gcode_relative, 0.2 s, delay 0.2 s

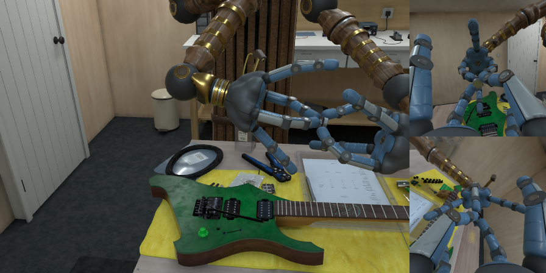R 796 170 1225, 13 97 -21, 99 -14 1, 5, tips 0 -12 178, 115 0 177, -1 13 178, -129 0 171. L 799 202 1215, -12 -97 23, -73 24 64, 17, tips 0 18 178, 128 0 172, 0 -19 178, -128 0 172. Camera 1503 80 1532, -88 -17 -45, -17 99 -4

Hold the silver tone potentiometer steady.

T1 G91 G1 X0.0 Y0.0 Z0.0 A0.0 B0.0 C0.0 S19.1
T1 M100 (index) 11.6 0.0 -7.5
T1 M100 (ring) -5.7 0.0 -4.3
T2 G91 G1 X0.0 Y0.0 Z0.0 A0.0 B0.0 C0.0 S2.1
